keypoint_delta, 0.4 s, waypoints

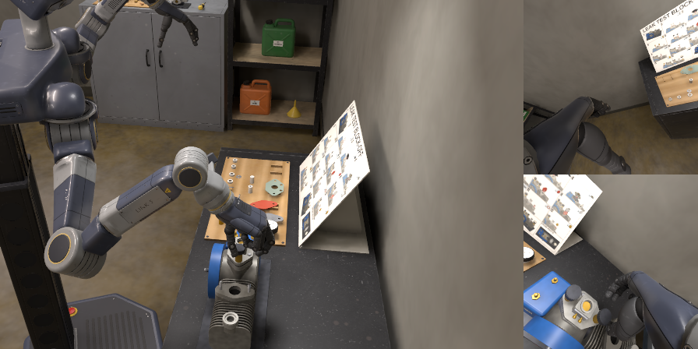R 0 709 797, 0 100 -1, 100 0 0, 36, tips 0 19 123, 23 70 125, 6 70 125, -10 40 66, -22 39 60. L -257 528 1590, 0 100 0, -95 0 -32, 96, tips 15 12 123, 21 -106 124, 4 -106 125, -13 -107 122, -28 -104 102. Base. Camera 887, 2 55 84, 100 -4 0

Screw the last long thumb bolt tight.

R473499526506500501495500502t518506502i500499500m500500500r500500500l500500499 L499501504501500499501500499 B500500502
